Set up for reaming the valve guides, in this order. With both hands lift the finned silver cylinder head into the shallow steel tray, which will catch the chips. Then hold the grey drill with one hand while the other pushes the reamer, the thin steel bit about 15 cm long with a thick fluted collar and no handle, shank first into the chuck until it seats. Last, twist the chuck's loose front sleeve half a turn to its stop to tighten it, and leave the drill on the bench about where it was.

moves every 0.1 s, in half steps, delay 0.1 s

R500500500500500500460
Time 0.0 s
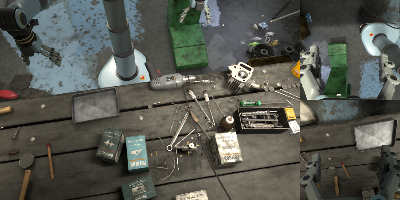C564 R391681378500600500600500505104e388650454 L551695449500600499400500495104e575628524

R502494491496498501460 L496490491503488503500
R507488476492498500460 L490476474506470509500
R511480460488496501460 L483462455509454514500
R515470451486494501460 L478454441513442520500
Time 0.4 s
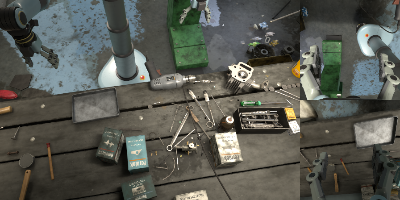C564 R392680374500600496600500506077e388650453 L550692445495600502402496480104e574630522

R515460451486494503466 L477448436513436522500
R516450455486494503500 L474446434515434521500
R516442461486494501500 L474446432515434521500
R515440466488494501500 L473444430515434521500
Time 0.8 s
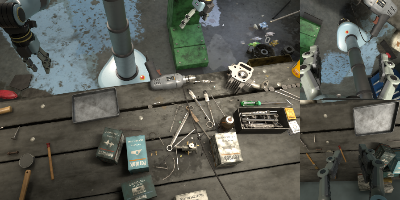C564 R396669363499599484599503511036e393644446 L544679429475597506429486431104e569638503

R513442468490494502500 L473444428515434521500
R514444470490494502500 L474444426517434521500
R514450472490494502500 L477444427517436521500
R513456474492496502500 L475446430515438519500
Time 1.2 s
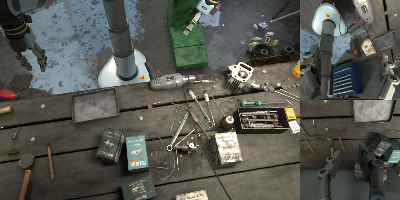C564 R399657356498597477599506515036e396638440 L538666413457590502473489404104e564640488

R510460479494496501500 L478452439512446518500
R508466482494496501500 L484460448511454514500
R507472486494496501500 L486468458509462512500
R506478488 L490476467506472509500
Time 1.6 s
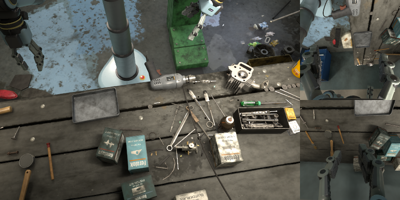C564 R401650352498596473598507517036e397635437 L535658402449586494507497400104e561639481

R503486493498500500500 L493484479503484505500
R501494498498500500500
L500498500500498500500
hold
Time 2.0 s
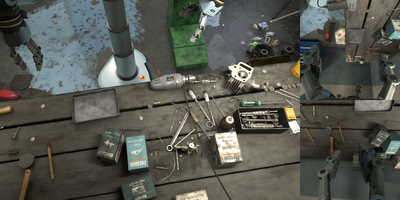C564 R402647351497596472598508518036e398633436 L534655398446584491517500401104e560639477

hold
hold
hold
R499504502 L498504500
R499512502e498512500 L500512502e500512502
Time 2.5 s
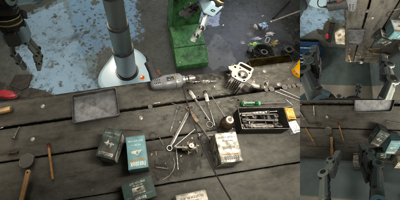C564 R402648351497596472598508518036e398633436 L534656398447584490517500402104e560639477

R498520500e500522498 L500520502e502522501
R500528500e500530498 L500528500e502530501
R500532500e500536500 L500534500e500536500
R500540502e500542500 L498540500e500540502
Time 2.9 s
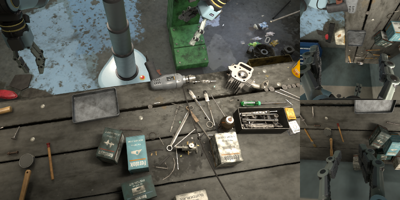C564 R402654351497596472598508518036e398640436 L534662398447584490517500402104e560645477

R500548502e500544502 L498546500e499544502
R500548500e500544502 L500548500e499544502
R500546500e499544502 L500546500e500542502
R500540502e500542500 L500540502e502540501
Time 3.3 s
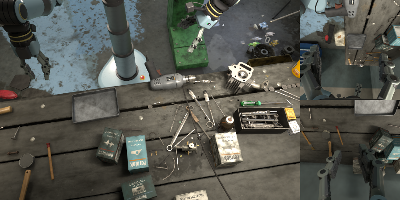C564 R402663351497596472598508518036e398647437 L534671398447584490517500402104e560652478

R499538502e500542500 L500538502e502540501
R499540502e500542500 L500540502e502540501
R500542500e500542500 L498542500e500542502
R500540500e500540498 L498538500e500540500
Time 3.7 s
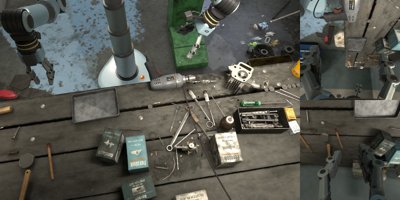C564 R402672351497596472598508518036e398656437 L534680398447584490517500402104e560661478

R500540500e500540500 L500540500e500540500
R499538502e500540500 L500540500e502540501
R500538502e500542500 L500538500e502540501
R500538500e500540498 L500536500e502540500
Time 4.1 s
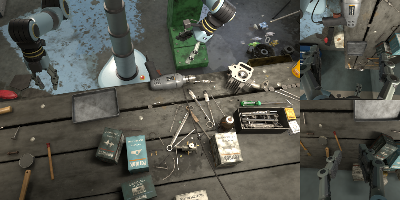C564 R402681351497596472598508518036e398665437 L534689398447584490517500402104e560670478

R500542500e500542498 L500540502e502540501
R498540500e500542500 L500540502e502542501
R499538502e500542498 L498538500e502542500
R500540502e500542498 L498540500e502542500
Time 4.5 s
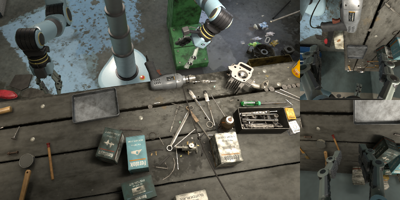C564 R402691351497596472598508518036e398677437 L534699398447584490517500402104e560681478

R500540500e500542498 L500540500e502542501
R500542500e500542498 L500542500e502542501
R500542500e500544500 L500542500e502542501
R500542502e500544500 L500542502e502542501
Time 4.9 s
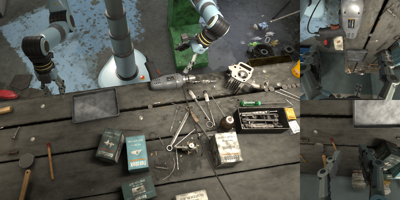C564 R402701351497596472598508518036e398686436 L534709398447584490517500402104e561690478

R500540502e500544498 L500540502e502540501
R500540500e500542498 L500540500e502540501
R500538500e500540498 L498538500e502540500
R498536500e499540496 L498536500e504538501
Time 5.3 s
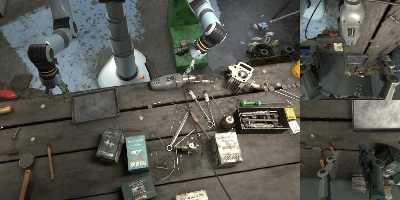C564 R402709351497596472598508518036e398693436 L534716398447584490517500402104e561697478

R499536502e500542498 L500536502e504538501
R500538502e500542498 L500538502e504538501
R500538500e501542498 L500538500e504538501
R500538500e501542496 L500538500e504540501
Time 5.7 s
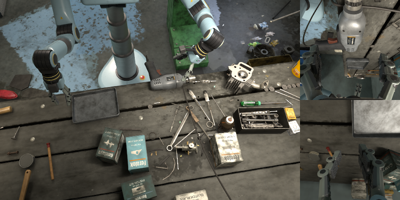C564 R402717351497596472598508518036e398702436 L534725398447584490517500402104e562705478

R500536500e501542496 L500536500e506538499
R500528500e501540494 L500530500e508536498
R500520500e501530494 L500520500e508528498
R500512502e499518496 L499512502e504516501
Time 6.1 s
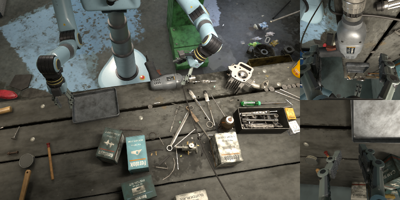C564 R402724351497596472598508518036e398711435 L534732398447584490517500402104e563714478

hold
L500502502
hold
hold
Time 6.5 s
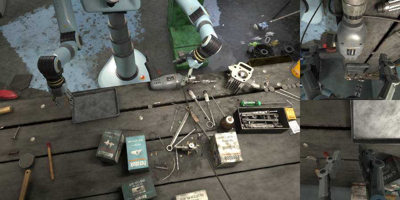C564 R402725351497596472598508518036e399714435 L534733398447584490517500402104e563716478

hold
R498522509508500498500 L490516500
R496542517514500499500 L479532499
R492552520518500498500 L473540498
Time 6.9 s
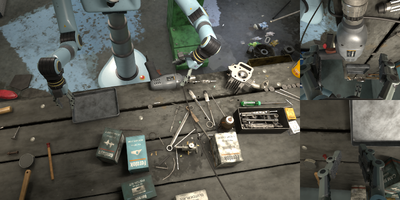C564 R402728352498597475598507518036e398714435 L532735398447584491517500401104e562717478

R495550522518500498500 L473538498
R496550519518500498500 L473540498
R498552517518500498500 L475540498
R498550511516500498500 L477536497
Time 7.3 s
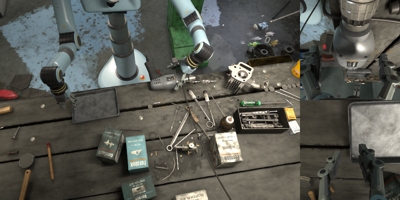C564 R401739356499599489598503519036e396716436 L527744398447584491517500401104e556722478

R497546507514500499500 L479530497
R499536502512500499500 L483524498
R500526500508500500500 L489518498
R500512500 L494510499
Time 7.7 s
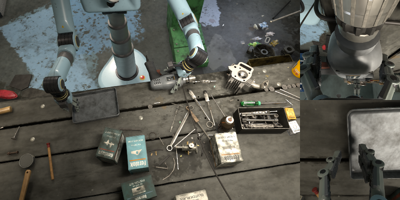C564 R400749357500600500598500519036e395714434 L522751397447584491517500401104e550727479

L498502500
hold
R500500502500500500464 L500498502500500500460
L500500500500500502460
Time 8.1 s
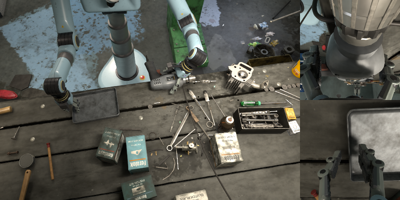C564 R400750358500600500598500519034e395714435 L522751397447584490517500402104e549727479

L500500500500500500460
R500498500 L500498500500500500460
L499500502500500500460
L499500502498498500490
